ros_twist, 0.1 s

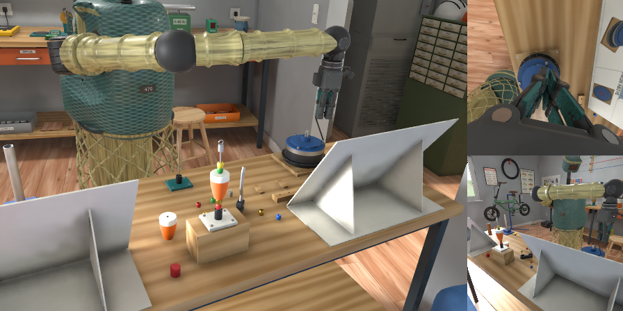R 696 389 185, 0 -1 -100, 85 -53 1, 3. Camera 1502 -578 613, -72 54 -44, 58 81 5

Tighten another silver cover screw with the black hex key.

twist: {linear: {x: 0.017, y: 0.015, z: 0.002}, angular: {x: -0.20, y: 0.06, z: 1.14}}
gripper: {position: 0.000}
